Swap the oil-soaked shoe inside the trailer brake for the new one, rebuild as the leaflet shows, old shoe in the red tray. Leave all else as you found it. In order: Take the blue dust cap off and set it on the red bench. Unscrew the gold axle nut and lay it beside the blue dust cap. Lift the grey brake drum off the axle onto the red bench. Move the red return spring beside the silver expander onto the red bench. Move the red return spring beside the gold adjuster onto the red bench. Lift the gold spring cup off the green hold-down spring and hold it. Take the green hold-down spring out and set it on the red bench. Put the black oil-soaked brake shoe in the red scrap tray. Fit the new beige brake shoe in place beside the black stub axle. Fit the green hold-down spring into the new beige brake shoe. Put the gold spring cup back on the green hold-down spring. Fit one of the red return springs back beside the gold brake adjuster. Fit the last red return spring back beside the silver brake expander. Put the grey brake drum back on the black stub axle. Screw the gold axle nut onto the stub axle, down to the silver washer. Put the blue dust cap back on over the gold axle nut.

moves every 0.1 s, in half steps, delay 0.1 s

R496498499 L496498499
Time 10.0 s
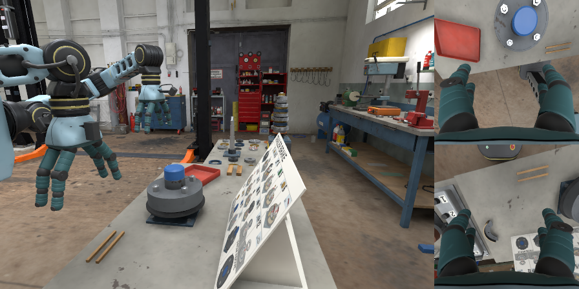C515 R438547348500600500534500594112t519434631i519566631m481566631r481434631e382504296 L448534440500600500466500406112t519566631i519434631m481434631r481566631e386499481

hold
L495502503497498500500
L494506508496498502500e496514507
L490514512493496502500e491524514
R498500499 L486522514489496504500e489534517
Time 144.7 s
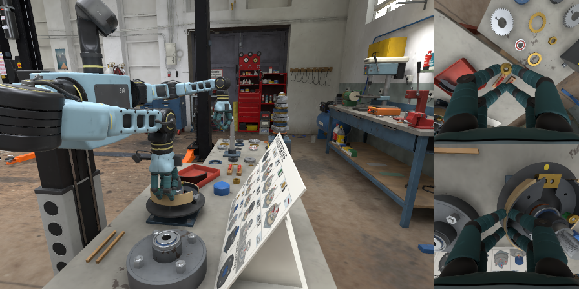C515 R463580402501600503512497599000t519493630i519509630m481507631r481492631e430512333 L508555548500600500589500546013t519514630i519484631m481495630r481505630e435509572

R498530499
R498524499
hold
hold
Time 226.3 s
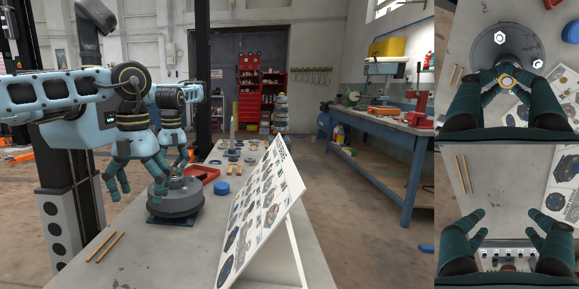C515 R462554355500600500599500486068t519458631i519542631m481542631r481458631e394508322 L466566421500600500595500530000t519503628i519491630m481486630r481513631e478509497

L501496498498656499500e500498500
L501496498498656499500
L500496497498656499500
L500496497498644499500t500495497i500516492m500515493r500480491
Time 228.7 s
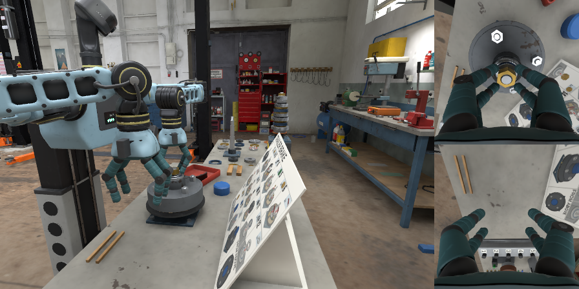C515 R462554354500600500599500486068t519458631i519542631m481542631r481458631e394508322 L467566421500600500589500546025t518521631i519480631m481480631r481521631e478509497

L497500503500334500500e500496500
Re503506500 L499498502500334500500
L499498502500334500500e500496500
L499498502500334500500
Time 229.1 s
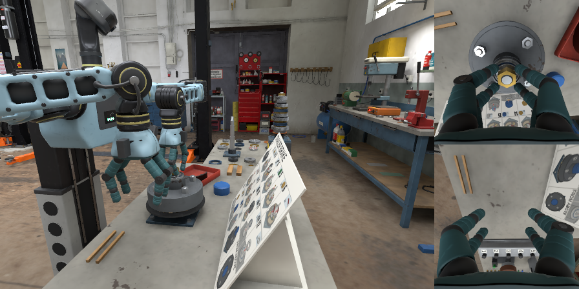C515 R462554354500600500599500486068t519458631i519542631m481542631r481458631e394507322 L467566421500600500521500598025t518521631i519480631m481480631r481521631e478508496

L499498502500334500500e500492503
L497500503500336500500
L497500503500350500500t500494500i500506500m500505500r500495500
L497500503500374500500
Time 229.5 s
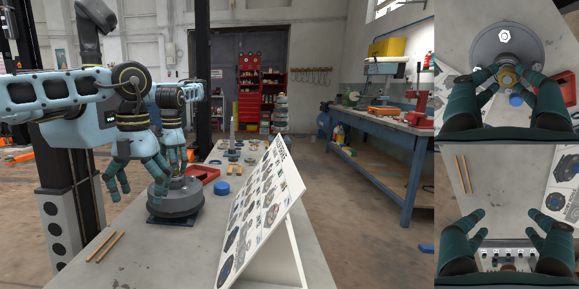C515 R462554354500600500599500486068t519458631i519542631m481542631r481458631e394507322 L467565420500600500438500578025t518521631i519480631m481480631r481521631e478507496

L497500503498410499500m500505500r500494500
L499500502498446499500t500494500i500506500m500505500r500494500
L499500502498500499500t500494500i500506500m500505500r500494500e500496503
L500500503500564500500t500499500i500501500m500505500r500500499e500496503
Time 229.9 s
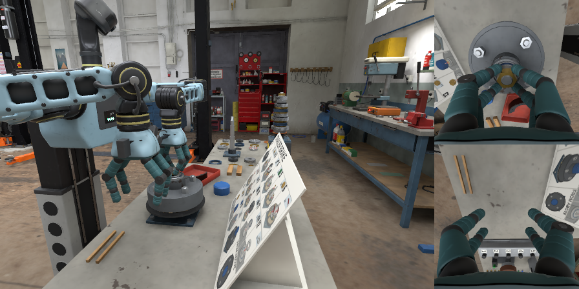C515 R462554354500600500599500486068t519458631i519542631m481542631r481458631e393507322 L467566421500600500405500532013t518515631i519485631m481485631r481516631e478507496

L500500503500616500500t500496498i500505498m500505498r500494498
L500502503500648500500t500492496i500513494m500511495r500486494
L499500502500660500500t500488494i500520490m500516492r500478490
L497500503500664500500t500489495i500518491m500515493r500479491
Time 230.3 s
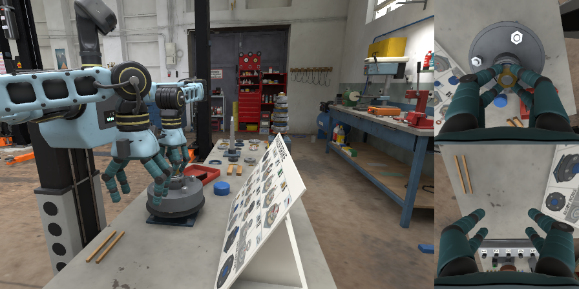C515 R462554354500600500599500486068t519458631i519542631m481542631r481458631e394507322 L467566421500600500428500570007t519511631i519488631m481489630r481514631e478507496

L497498503500666500500t499490496i500515493m500514494r500483493e498500499
Re503506500 L497496503500666500500r500485493
L499496502500666500500m500514493
L499496502500666500500
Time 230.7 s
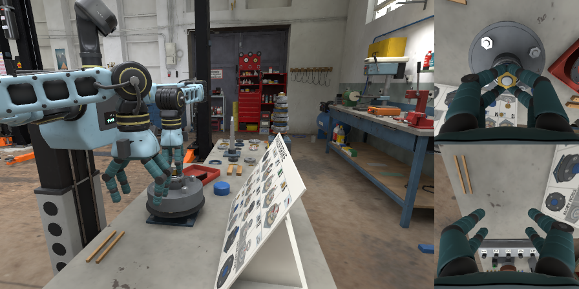C515 R462555355500600500599500486068t519458631i519542631m481542631r481458631e394509322 L467566421500600500508500600000t520508629i519492629m481492629r481509630e478508496

L499498502500666500500
L500498503500666500500
L500496503500666500500
L500496503500666500500e500500503
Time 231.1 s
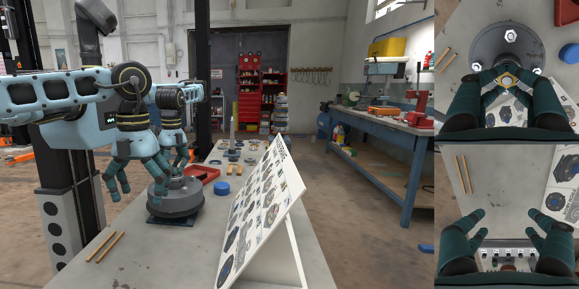C515 R462554355500600500599500486068t519458631i519542631m481542631r481458631e394508322 L467566421500600500582500557000t520508630i519492630m481492629r481509630e478508496

L499496502498666499500
L499496502498666499500
L499496502498666499500
L500496500500666500500e500500497
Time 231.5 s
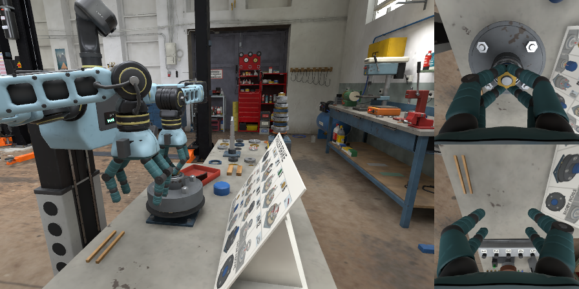C515 R462554354500600500599500486068t519458631i519542631m481542631r481458631e394508322 L467566421500600500596500473000t520508629i519492630m481492630r481509630e478509497

L500496500500652500500t499496498i500508497m500507497r500493497
L500496500500626500500t500501500i500501500m500501500r500501500
L499496502498590499500t500502500i500498500m500498500r500502500
L499496502498554499500t500504500i500496500m500496500r500504500
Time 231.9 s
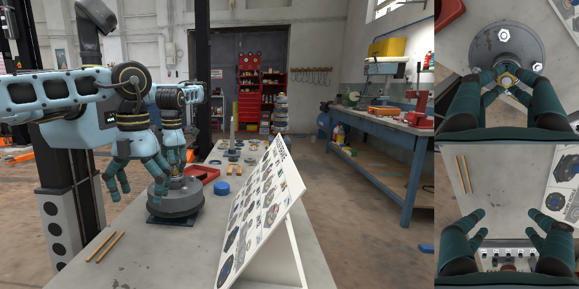C515 R462554355500600500599500486068t519458631i519542631m481542631r481458631e394508322 L467566421500600500545500411001t520508630i519491630m481491630r481509630e478509496

Lt499510501i500491500m500491500r500509500
Lt499512501i500490500m500489501r500511501
L499500504500502500500i500490500m500488501r500508501
L497500503t499504501i500495501m500493501
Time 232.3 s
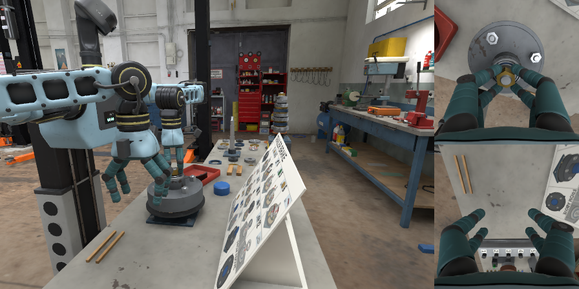C515 R462554354500600500599500486068t519458631i519542631m481542631r481458631e394508322 L467566421500600500524500403017t519517630i519483631m481484630r481517630e478509496

Li500499500m500498500
Lm500501500
L499498502500492500500m500502500
L499498502500450500500i500501500
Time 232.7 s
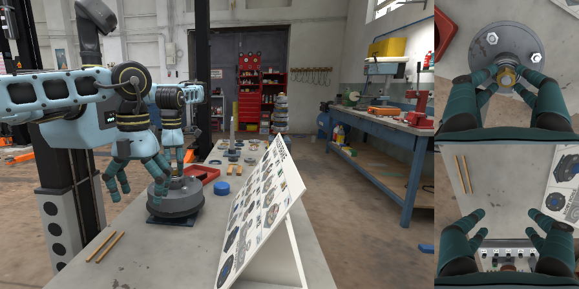C515 R462554354500600500599500486068t519458631i519542631m481542631r481458631e394508322 L467566421500600500524500403026t518521631i519479631m481478631r481521631e478509496

Re503502500 L499498502500402500500e500494500
L497500503500364500500
L497500503500346500500
L497500503500338500500e500496503
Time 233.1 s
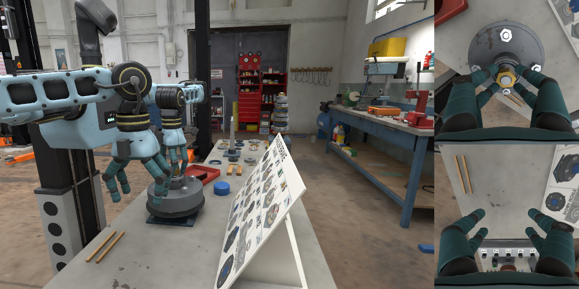C515 R462554354500600500599500486068t519458631i519542631m481542631r481458631e394508322 L467566421500600500566500425025t518521631i519479631m481479631r481521631e478509496

L499498502500336500500
L499498502500334500500
L499498502500334500500e500498500
L497500503500334500500
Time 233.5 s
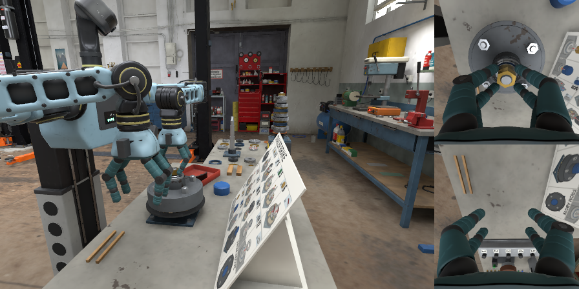C515 R462554354500600500599500486068t519458631i519542631m481542631r481458631e394508322 L467566421500600500600500503025t518521631i519479631m481479631r481521631e478509496

Re502500501 L497500503500334500500e500494500
L497500503500334500500
L499498502500334500500
L499498502500334500500
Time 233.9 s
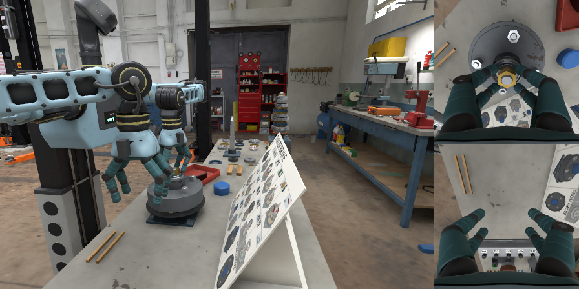C515 R462554354500600500599500486068t519458631i519542631m481542631r481458631e394508322 L467566421500600500561500579025t518521631i519479631m481479631r481521631e478508496

L499498502500334500500e500496503
L500500503500334500500
L499500504500336500500
L497500503500336500500e500494503
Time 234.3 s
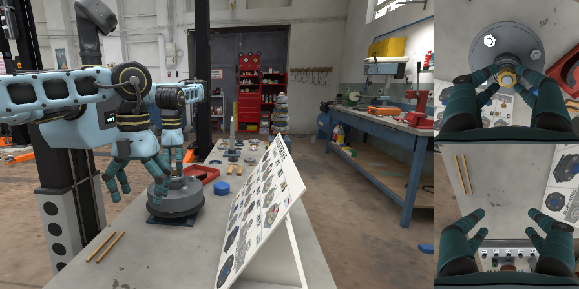C515 R462554354500600500599500486068t519458631i519542631m481542631r481458631e394508322 L467566421500600500477500597025t518521631i519479631m481479631r481521631e478508496

L497498503498340499500t500494500i500505500m500505500r500496500
L499498502498360499500
L499498502500388500500t500494500m500505500r500496500
L499500502500428500500t500499500i500505500m500505500r500496500
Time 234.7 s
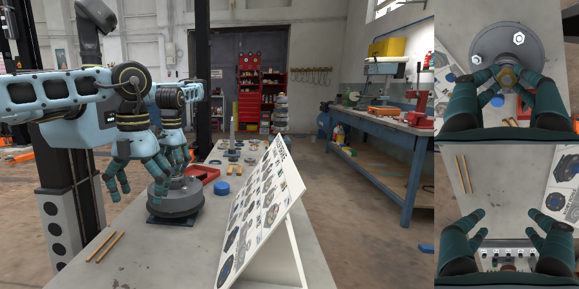C515 R462554354500600500599500486068t519458631i519542631m481542631r481458631e394508322 L467566421500600500413500550017t518516632i519483631m481483631r481518631e478507496

L497502503500470500500i500505500m500505500r500496500
L497502503500534500500m500505500r500496500
L497500503500592500500i500505500m500505500r500496500e500498503
L497498503500636500500i500505500m500505500r500495500
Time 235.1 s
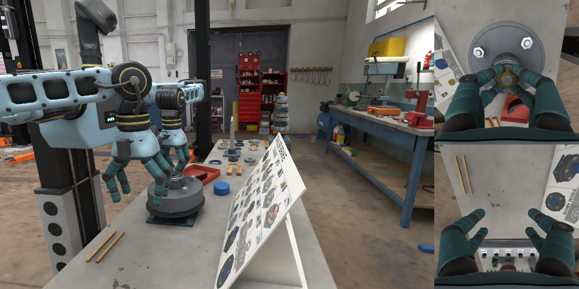C515 R462554354500600500599500486068t519458631i519542631m481542631r481458631e394508322 L467566421500600500408500539012t518516632i519488631m481487631r481514631e478508496

L499498502500656500500i500501500m500506500r500498500
L497498503500664500500i500499500m500506500r500501500
L497500503500664500500t500499499i500502499m500505499r500498499e500502503
L497500503500666500500t500494498i500510497m500509496r500491497
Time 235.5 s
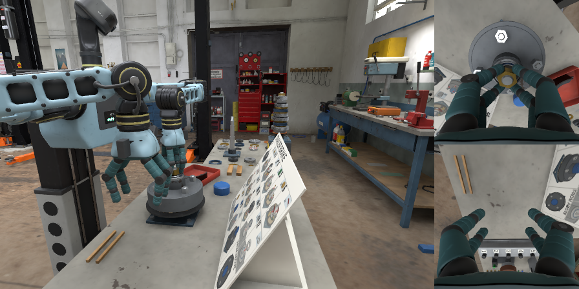C515 R462554354500600500599500486068t519458631i519542631m481542631r481458631e393508322 L467566421500600500464500593012t518516632i519488632m481490632r481514632e478508496

L497500503500666500500t500489496i500517493m500516492r500483493
L497498503500666500500t500486494i500521489m500520488r500479490
Re503502500 L499498504500666500500i500519490m500518490e500500500
L499498504500666500500t500491496r500482491
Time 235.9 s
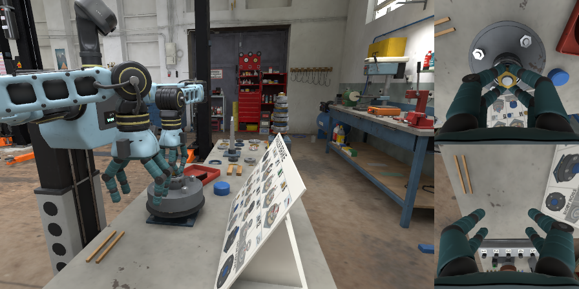C515 R462554354500600500599500486068t519458631i519542631m481542631r481458631e394508322 L467566420500600500550500587002t519510629i519492631m481494630r481510630e478509496

L500496503500666500500
L500496503500666500500
L500496503498666499500e500502500
L500496503498666499500
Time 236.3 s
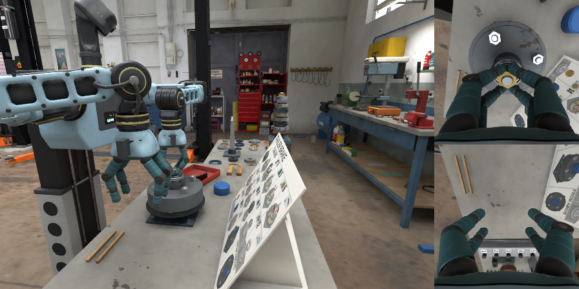C515 R462554354500600500599500486068t519458631i519542631m481542631r481458631e394508322 L466566421500600500599500516001t520509629i519492631m481494630r481510630e478509496

L502496501498666499500
L502496501500666500500e500498497
L502496501500660500500m500516491
L502496501500640500500t499498499i500511494m500509495r500489495
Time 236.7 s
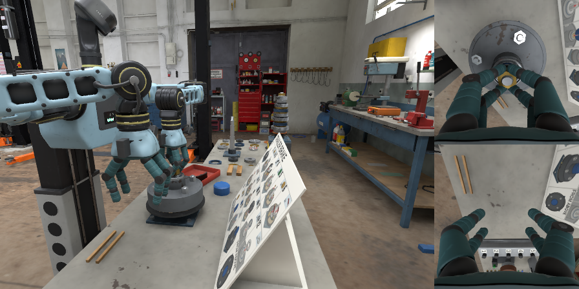C515 R462554355500600500599500486068t519458631i519542631m481542631r481458631e394508322 L466566421500600500575500434001t520509629i519492631m481494630r481509630e478510496

L502496501498610499500t499506501i500498499m500496499r500501499
L500496500498570499500t499511502i500489500m500487500r500510500
L500496500498538499500t499512503i500488501m500486501r500512501
Lt499510502i500488500m500486501r500512501
